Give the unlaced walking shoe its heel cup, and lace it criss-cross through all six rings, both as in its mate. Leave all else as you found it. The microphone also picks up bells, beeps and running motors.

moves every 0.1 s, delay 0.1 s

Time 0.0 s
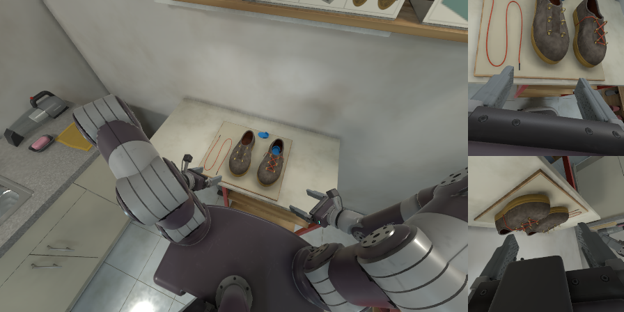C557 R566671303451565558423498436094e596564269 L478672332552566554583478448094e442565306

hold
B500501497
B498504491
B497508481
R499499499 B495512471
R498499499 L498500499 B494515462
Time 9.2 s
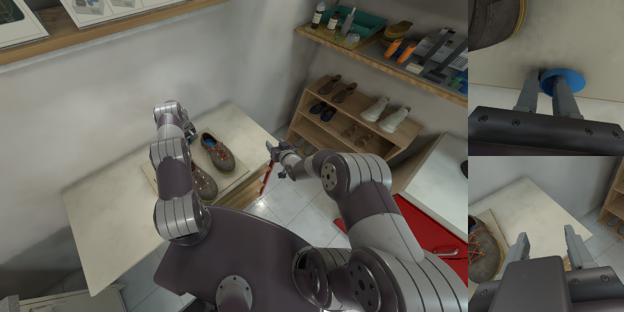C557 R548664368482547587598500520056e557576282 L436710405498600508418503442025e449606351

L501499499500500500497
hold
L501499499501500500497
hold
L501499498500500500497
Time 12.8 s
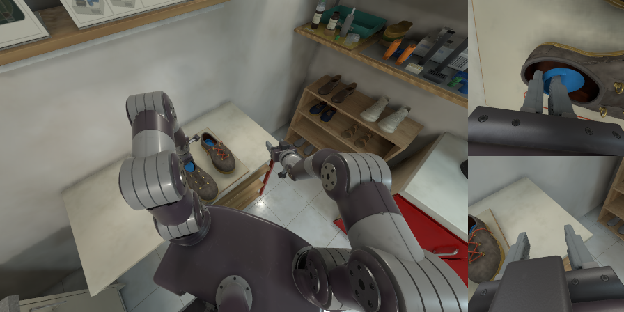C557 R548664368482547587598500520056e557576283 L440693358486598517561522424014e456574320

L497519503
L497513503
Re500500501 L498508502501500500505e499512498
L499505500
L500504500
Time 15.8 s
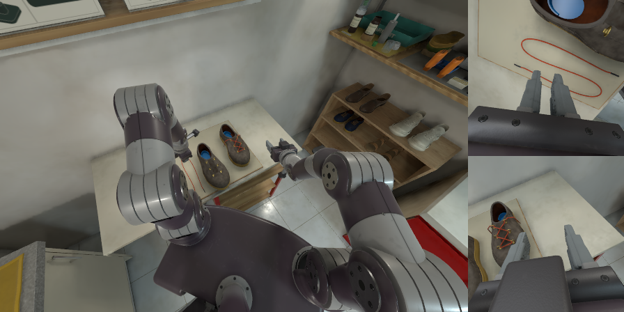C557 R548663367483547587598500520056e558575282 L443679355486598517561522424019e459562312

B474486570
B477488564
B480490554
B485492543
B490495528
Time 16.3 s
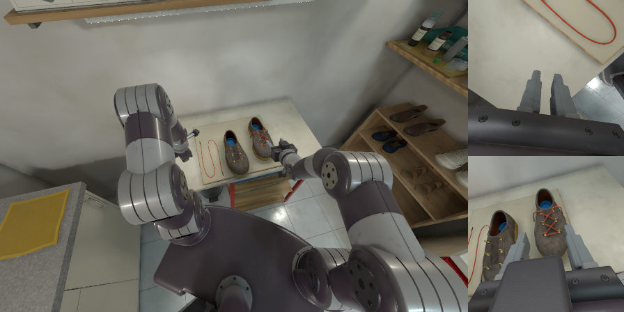C557 R548663368483547587598500520056e558576284 L443679356486597518561522424019e459562313

B496498513
hold
hold
hold
hold
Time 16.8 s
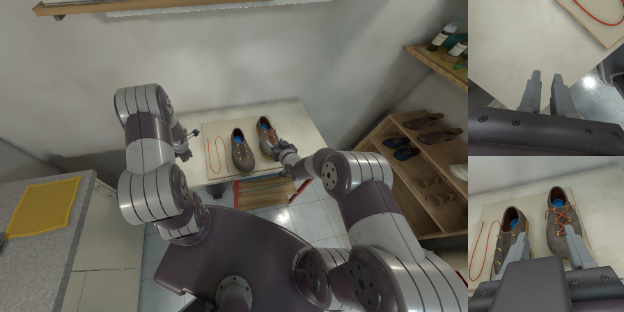C557 R548663368483547587598500520056e557575283 L442679356486597517561522424019e458562312

hold
hold
hold
hold
L505500499499505500529
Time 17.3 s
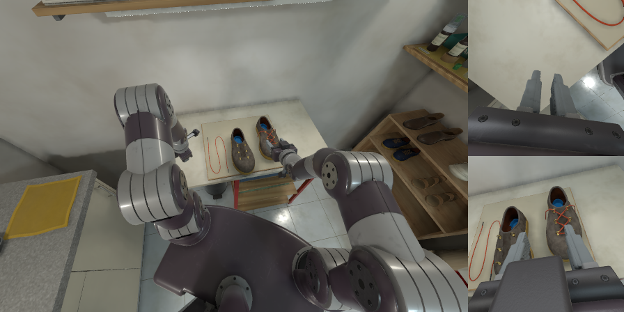C557 R548663368482547587598500520056e557575283 L443679356486597517561522424019e458562313

L510501498499512500500
L517503498498521499500e503500502
L524505497496530499500e504500508
L530507496496536499500
L532508496495539498500
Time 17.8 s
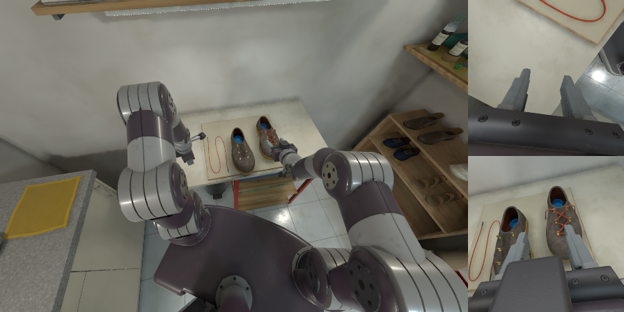C557 R548663368482547587598500520056e557576283 L449681355492598517537519409048e460562314

L532509496495540498500
L533507496495541498500
L533506495495541498500
L533506494495541498500
L533508495495540498500
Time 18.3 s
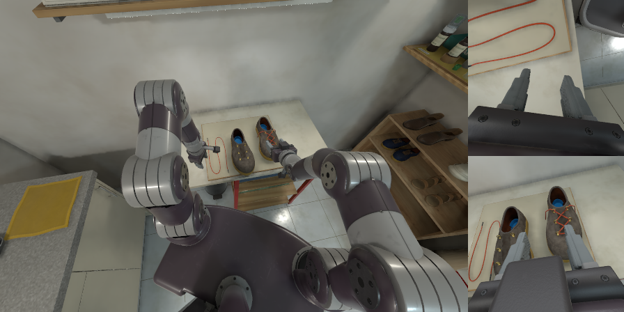C557 R548664368483547587598500520056e557576283 L466686353505600508466509406048e464565320

L533510495495539499500
L533515495495539500500
L532519495496537501500
L530521495497534501500
L528520495497530501500
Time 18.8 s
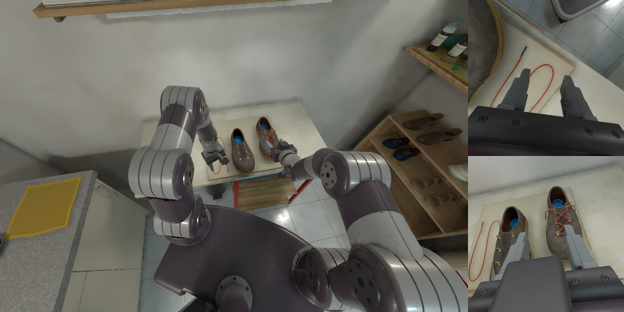C557 R548664368483547587598500520056e557576283 L482693351506600495413503450048e474573325

L521516496498522501500
L513510497499514501500
L506504498500507500500
L502501499
hold
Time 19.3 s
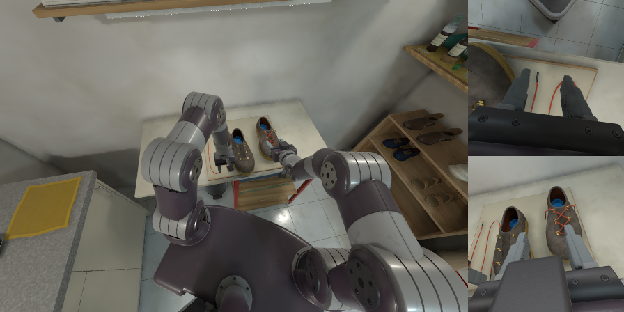C557 R547664368482547587598500520056e557576283 L491701350501599490401500484048e482580329

hold
L502502499500500500463
L504506498500499500500
L505510497
L506513497500499500500
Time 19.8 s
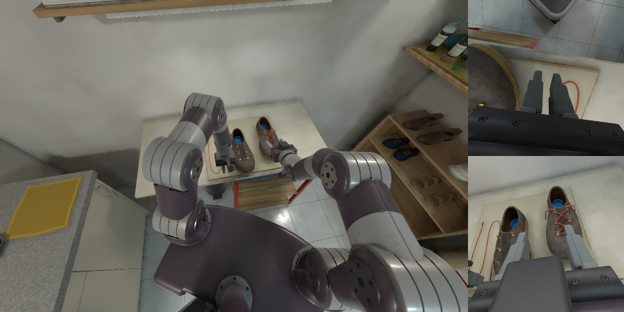C557 R547664368482547587598500520056e557576283 L492702350502599490401500483011e483581330

L506515498500499500500
L505514498
L503510499
L501507499
hold
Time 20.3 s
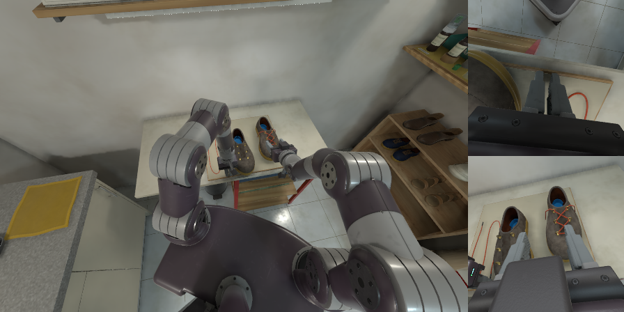C557 R547664368482547587598500520056e557576283 L495709349502599489402500482011e486587332

hold
hold
L500499499500499500500
hold
hold
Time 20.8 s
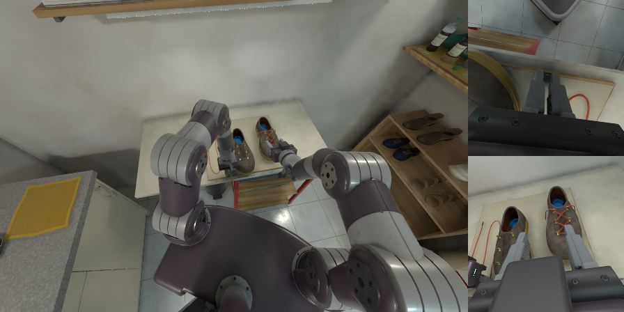C557 R547664368482547587598500520056e557576283 L495710349502599490402500481011e486588332

hold
L500500500
L500502500
L500502500
L500502500
L499502501
L499502501
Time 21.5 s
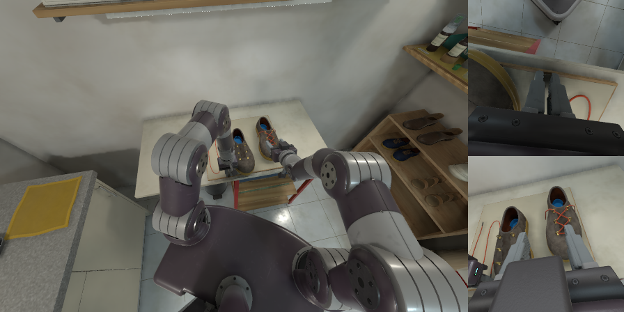C557 R547664368482547587598500520056e557576283 L495711349502599489402500481011e486589333

L500499499
hold
hold
hold
hold
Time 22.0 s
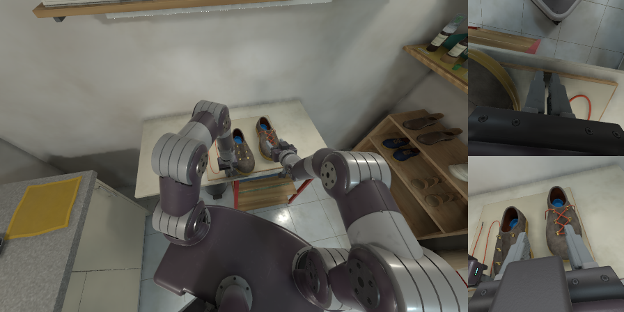C557 R548664368482547587598500520056e557576283 L495711349502599489402500481011e486589333

hold
L500499499500500500489
hold
hold
hold
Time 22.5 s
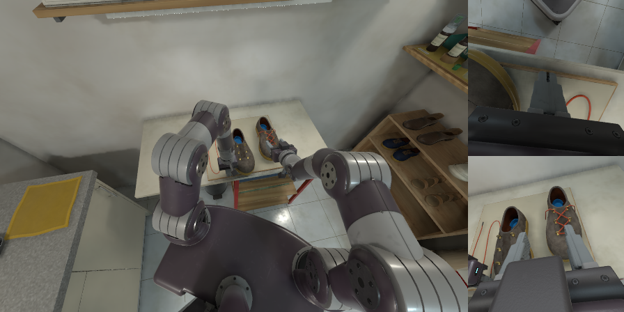C557 R547664368482547587598500520056e557576283 L495711349502599489402500481003e486589333

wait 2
L500496499501502500500
L499491499501504500500
L499486499500510500500
L498482500500518500500
L498480501500528501500
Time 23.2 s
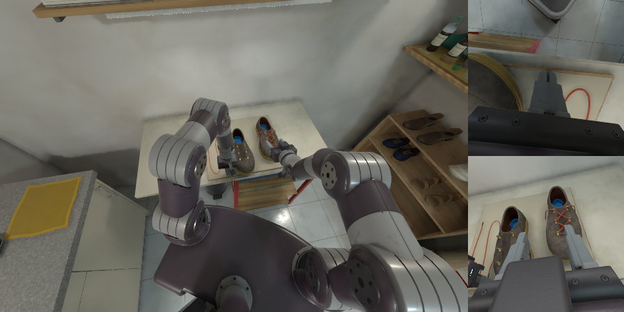C557 R547664368482547587598500520056e557576283 L494707350501600490400500492002e485586331

L497481501500537501500
L497482502500543501500
L497483502500546501500
L497483504500547501500
L497483504500547501500
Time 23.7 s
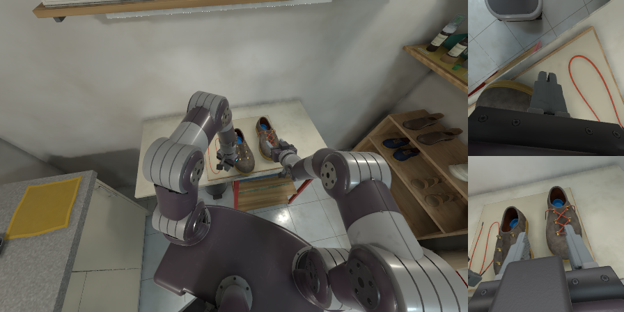C557 R547664368482547587598500520056e557576283 L493698351494600492421500561002e486579328

R499499498 L499484505500547501500
R497500498501500500500 L501484506500547501500
R491503496502500500500 L502484507500548501500
R483507493504500501500 L503485508500548501500
R472511489506501502500 L504485509501547501500
